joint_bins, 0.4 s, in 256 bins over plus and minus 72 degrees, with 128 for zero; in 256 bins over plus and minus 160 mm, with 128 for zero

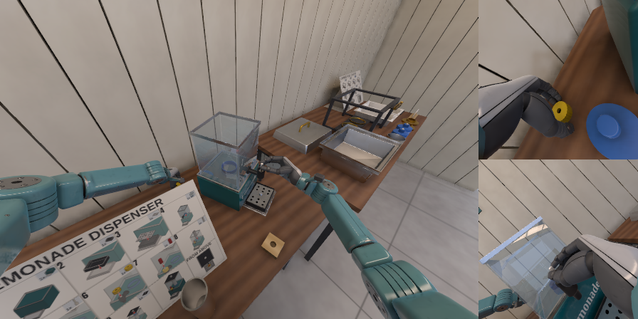R joints 42 12 -24 57 123 -50 -14, 601 -32 201, -16 99 4, 98 15 12, 5, tips 16 37 124, 21 58 125, 4 55 126. L joints 76 45 -100 70 43 -40 69, 615 359 17, 0 0 -100, -97 -26 0, 53, tips 15 -13 124, 21 -81 125, 4 -81 125. Torso joints 298. Base. Head 6 40. Camera 156 10 603, 76 9 -65, 11 -99 0

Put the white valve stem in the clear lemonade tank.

128 128 128 128 128 128 128 28 128 123 129 128 133 129 128 132 129 128 128 128 128 128 128 128 105 128 125 128 128 132 128 128 132 128 128 128 128 128 128 128
